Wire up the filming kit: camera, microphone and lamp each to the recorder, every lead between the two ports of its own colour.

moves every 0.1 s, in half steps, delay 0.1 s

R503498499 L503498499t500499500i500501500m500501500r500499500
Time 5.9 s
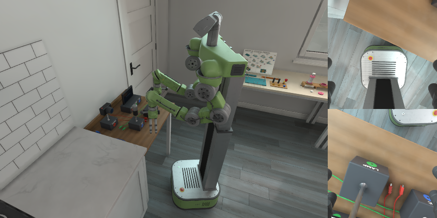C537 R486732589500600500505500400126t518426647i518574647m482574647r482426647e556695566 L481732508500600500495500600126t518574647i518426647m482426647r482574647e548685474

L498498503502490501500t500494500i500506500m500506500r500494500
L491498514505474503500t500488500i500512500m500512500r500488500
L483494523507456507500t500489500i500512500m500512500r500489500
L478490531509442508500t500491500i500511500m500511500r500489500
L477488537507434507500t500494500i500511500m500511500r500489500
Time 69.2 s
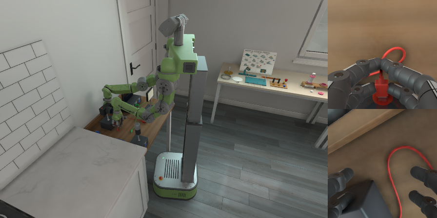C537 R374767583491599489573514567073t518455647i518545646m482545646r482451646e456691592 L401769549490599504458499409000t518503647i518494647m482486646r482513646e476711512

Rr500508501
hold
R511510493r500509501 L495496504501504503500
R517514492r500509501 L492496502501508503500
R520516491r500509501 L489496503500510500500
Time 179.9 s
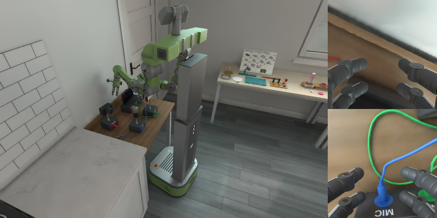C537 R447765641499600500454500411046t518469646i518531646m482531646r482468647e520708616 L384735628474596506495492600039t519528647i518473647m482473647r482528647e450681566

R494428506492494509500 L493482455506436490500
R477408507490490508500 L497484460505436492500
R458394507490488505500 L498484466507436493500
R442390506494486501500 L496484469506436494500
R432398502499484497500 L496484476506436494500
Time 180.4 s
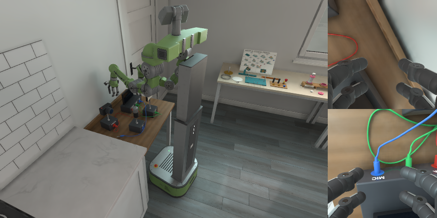C537 R441743643493599493461490409046t518469646i518531646m482531646r482468647e514704619 L381730615482598499433489573039t519528647i518473647m482473647r482528647e447680563

R422406503499482494500 L497486479506436494500
R420420507496482495500 L497486482505436496500
R428440509495484497500 L498484485505436496500
R440460509497486498500 L499484487505436496500
R460478508498490499500 L500484488507436497500
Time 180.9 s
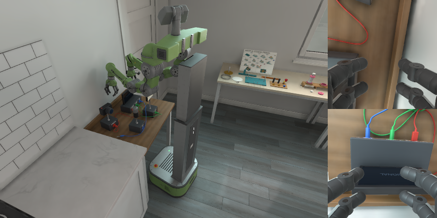C537 R423721644498599490474489404046t518469646i518531646m482531646r482468647e490685627 L380727610487599495404489526039t519528647i518473647m482473647r482528647e444679562

R478488505498494499500 L499484490507436497500
R493494500 L500484488507436497500
L500484488507434500500
L499482490507434500500
R503498499 L499482490507436500500
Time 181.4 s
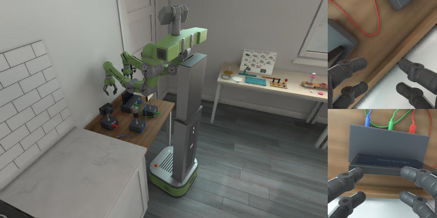C537 R414717645500599487480488403046t518469646i518531646m482531646r482468647e483679629 L379722607493600496409492459039t519528647i518473647m482473647r482528647e442679562

Re511462497 L499482490506436502500
Re511464497 L499484490506436502500
Re511466497 L499484490505434503500
Re511466497 L501482491505434503500
L501482491505434503500
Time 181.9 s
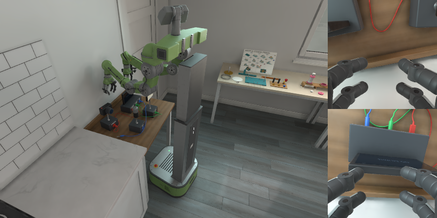C537 R414717645500599488480488403046t518469646i518531646m482531646r482468647e483680629 L379718605493600499450495414039t519528647i518473647m482473647r482528647e441680560

Re511464497 L501480491502438504500
Re511464497 L500482493502450504500e499488502
Re511464497 L500484496502464504500e500484500
Re511464497 L502490497502482501500
Re511464497
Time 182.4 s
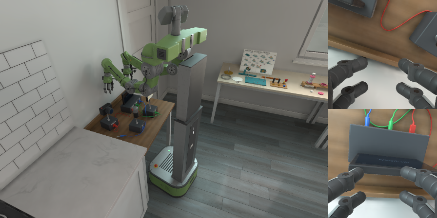C537 R414717645500599488480488403046t518469646i518531646m482531646r482468647e483680629 L378714603491600498499498400039t519528647i518473647m482473647r482528647e441679560

Re511464497
Re511464497
Re511464497
Re511464497
R506498499
L506498499
hold
Re511462497
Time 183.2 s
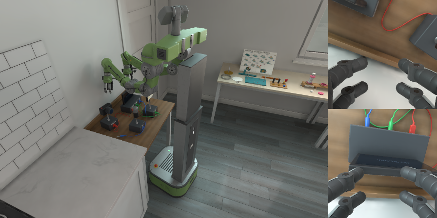C537 R414717645500599488480488403046t518469646i518531646m482531646r482468647e484680629 L378713603491600498501498400039t519528647i518473647m482473647r482528647e441679560

Re511464497
Re511464497
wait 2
B497501502
B487504508
B473509516
B460513524
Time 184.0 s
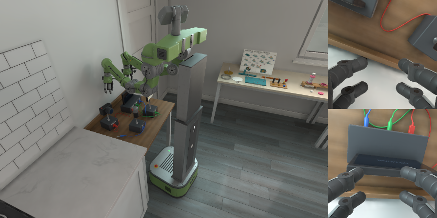C537 R414718644500599487481487403046t518469646i518531646m482531646r482468647e484680626 L379714601491600497502498400039t519528647i518473647m482473647r482528647e443679557

L511490483 B451516530
B445518535
R506494494 B443518535
B446517533
B453515530
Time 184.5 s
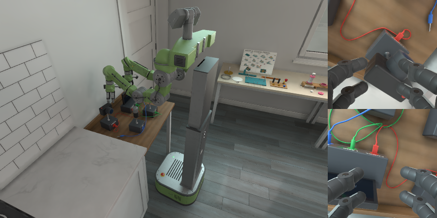C537 R424716606501599488492488401046t518469646i518531646m482531646r482468647e495680599 L394713560491600497513499401039t519528647i518473647m482473647r482528647e461679526

B463512524
B475508516
B488504508
hold
hold
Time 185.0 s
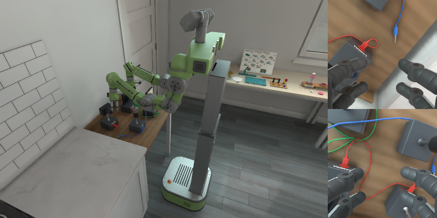C537 R432717584502599488500488401046t518469646i518531646m482531646r482468647e502680582 L406713535491600497521498402039t519528647i518473647m482473647r482528647e475678507

hold
hold
hold
hold
hold
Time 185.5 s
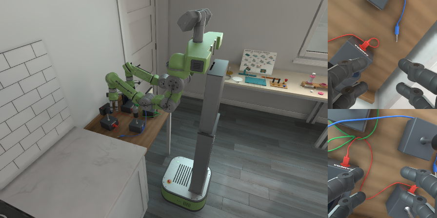C537 R431718585503599488500488401046t518469646i518531646m482531646r482468647e503680583 L404714537492600496521498402039t519528647i518473647m482473647r482528647e475679507

hold
hold
L503512499
L511526493501500498500
L520548484502498494500
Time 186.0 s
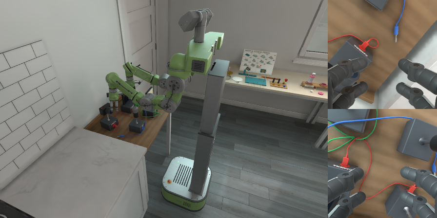C537 R431717585503599488500488401046t518469646i518531646m482531646r482468647e503680582 L405714536492600496521498402039t519528647i518473647m482473647r482528647e475679506

L526572478503498492500
L530598474504498490500
L533614471504498490500
L535622470505498489500
L535618475505498489500
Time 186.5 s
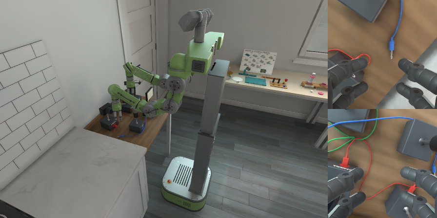C537 R432717585503599488500488401046t518469646i518531646m482531646r482468647e503680582 L412737531499600499522499402039t519528647i518473647m482473647r482528647e481691501

L531598481503498492500
L524576489503498495500
L515552495
L508530498500500500500
L504512500
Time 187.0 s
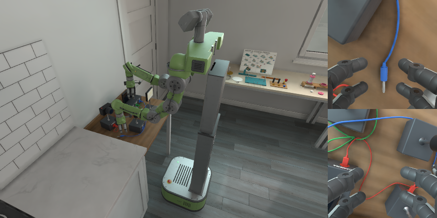C537 R431717585503599488500488401046t518469646i518531646m482531646r482468647e503680582 L418762526507600502524500403039t519528647i518473647m482473647r482528647e486699497

hold
hold
hold
hold
L502510494500506500500t500497500i500503500m500503500r500497500
L501524491500512500500t500495500i500505500m500505500r500495500
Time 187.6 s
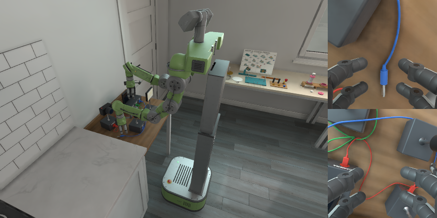C537 R431717585503599488500488401046t518469646i518531646m482531646r482468647e503680582 L419764526507600501523500403039t519528647i518473647m482473647r482528647e487700497

L500534493502512501500t500495500m500505500r500495500
L500538496502508501500t500495500i500505500m500505500r500495500
L502534497500504500500t500499500i500501500m500502500r500499500
L503528499t500492498i500511497m500511497r500489497
L503522499t500498500i500502500m500502500r500498500
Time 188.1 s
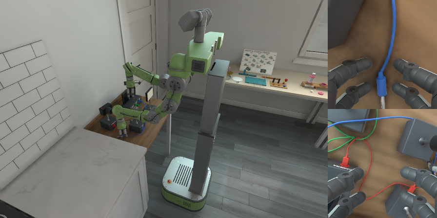C537 R431717585503599488500488401046t518469646i518531646m482531646r482468647e503680582 L418773525507600501515500401026t519521647i518479646m482479647r482522646e486700497

L502514501t500494499i500508498m500508498r500492498
L503508499t500502501i500497502m500497502r500503502
Li500497501m500495502
Lm500494502r500505502
Lm500493502
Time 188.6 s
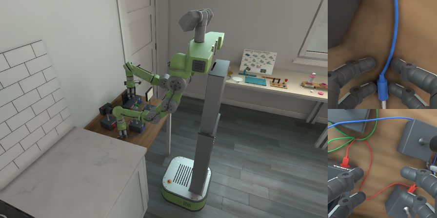C537 R432717585502599488500488401046t518469646i518531646m482531646r482468647e503680582 L418775525506600501515500401021t519519647i518482646m482485645r482516645e485700497

Lt500497500i500503500m500498502r500501502
Lt500495500i500505500m500501502r500499502
Lt500495500m500502501r500498501
Lt500495500i500505500m500503501r500497501
Lt500495500i500505500m500504500r500496500
Lt500495500i500505500
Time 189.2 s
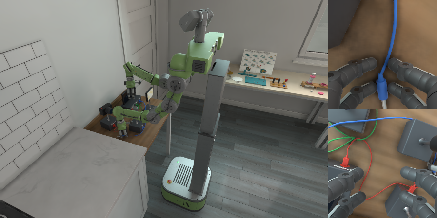C537 R432717585503599488500488401046t518469646i518531646m482531646r482468647e502680582 L418775525506600501515500401012t519513647i518486647m482485646r482515646e485700497

Lt500495500i500505500m500499500r500499500
Lt500495500i500505500m500499500r500501500
Lt500494500i500505500
Lt500494500i500506500m500499501
Lt500493499i500507499r500502501
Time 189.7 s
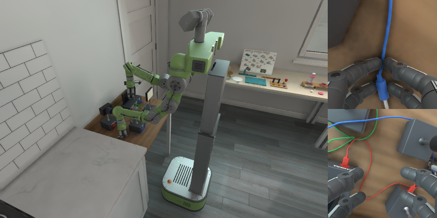C537 R432717585503599488500488401046t518469646i518531646m482531646r482468647e502680582 L418775525506600501515500401000t519507648i518491647m482486646r482514646e485700497

Lt500496498i500504498r500501500
Lt500486493i500518491m500513495r500487495
Lt500477487i500530482m500526487r500474488
Lt500472483i500538475m500533481r500467482
hold
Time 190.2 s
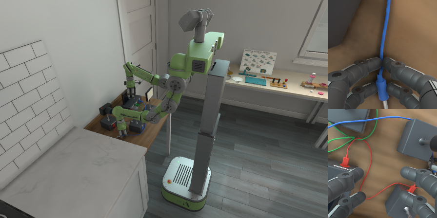C537 R432717585503599488500488401046t518469646i518531646m482531646r482468647e502680582 L418775525507600502515500401000t519506648i518491648m482488645r482512645e485700497

L507506497
L507498497
L507490497
L504478498
L503468499
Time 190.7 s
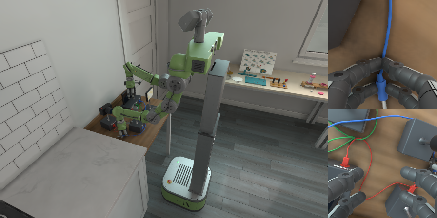C537 R431717585503599488500488401046t518469646i518531646m482531646r482468647e503680582 L418775525507600501515500401000t519503647i518494647m482488645r482511645e486701497

L502466501
L504468500
L502478501
hold
hold
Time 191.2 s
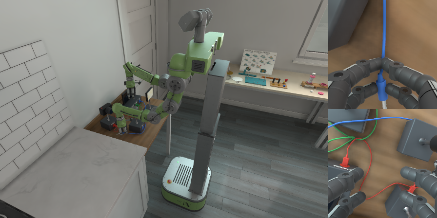C537 R432717585503599488500488401046t518469646i518531646m482531646r482468647e503680582 L419767525507600501515500401000t519503647i518494647m482488645r482511645e487700497

hold
hold
hold
L501498498
hold
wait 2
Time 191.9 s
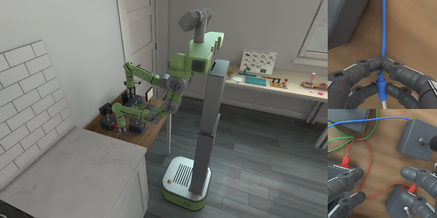C537 R431717585503599488500488401046t518469646i518531646m482531646r482468647e503680582 L418767525507600501515500401000t519503647i518494647m482488645r482511645e486700497

R501504498t500494500i500506500m500506500r500494500 L519492493501504503500t499474484i500536476m500533481r500469482
R499512494t500488500i500511500m500512500r500489500 L537484486500508504500i500536475
R495522492501502503500t500484500i500516500m500516500r500484500 L570482475501514506500t500474483
R490530489502502504500t500483500i500518500m500518500r500482500e494516494 L596480468500520507500
R485540486502504504500t500483500i500519500m500518500r500482500e494514491 L612486471500524504500
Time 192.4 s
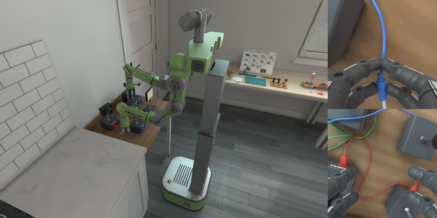C537 R430721584502599488499488401073t518455647i518544646m482544647r482456647e502682582 L429764521503600501508501400000t519504647i518494647m482488645r482511645e496703493

R480552483502504504500t500484500i500517500m500517500r500483500e495512492 L620490479502526501500
R477564481501504506500 L620494490501528498500
R472570480503504507500i500506500 L619494506498530496500
R471576479503506507500 L616496526497532493500
R473574479503506507500 L607502541499534494500
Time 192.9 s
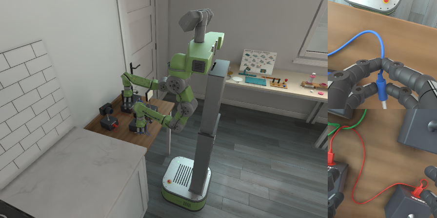C537 R423738579499600491496491401111t518437647i518564647m482563647r482437647e501685579 L460761519502600500482501402000t519504647i518494647m482488645r482511645e524706482

R481574478503504507500 L584516555499534494500
R486572477504500505500 L558528562497532493500
R497566479505498503500 L528532558499524494500
R505556482503496502500 L507532545499516497500
R509546486503496499500 L495520527501510498500
